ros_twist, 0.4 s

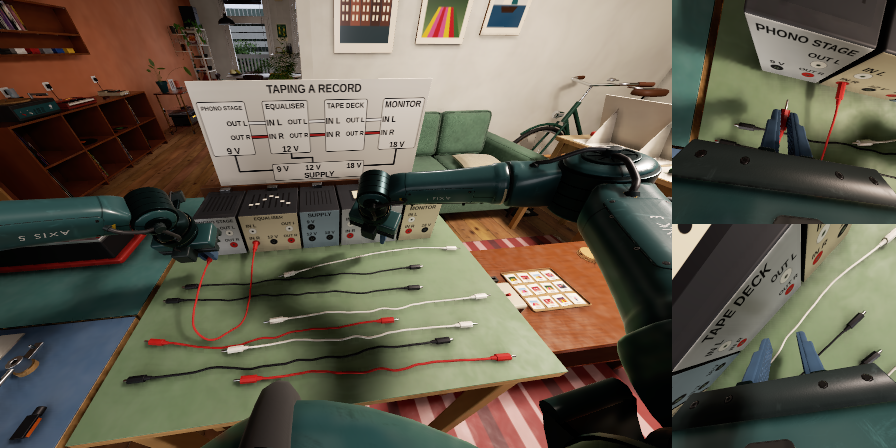R 537 -221 80, 36 -24 -90, -64 -76 -5, 35. L 557 199 81, 41 -4 -91, -11 -99 0, 11. Base. Camera 114 -19 479, 77 -17 -62, -22 -98 0

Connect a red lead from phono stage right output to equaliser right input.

right_twist: {linear: {x: -0.029, y: -0.231, z: -0.002}, angular: {x: 0.02, y: -0.05, z: -0.54}}
right_gripper: {position: 0.035}
left_twist: {linear: {x: 0.027, y: -0.053, z: -0.028}, angular: {x: 0.00, y: 0.00, z: 0.00}}
left_gripper: {position: 0.000}
cmd_vel: {linear: {x: 0.000, y: 0.000}, angular: {z: 0.000}}
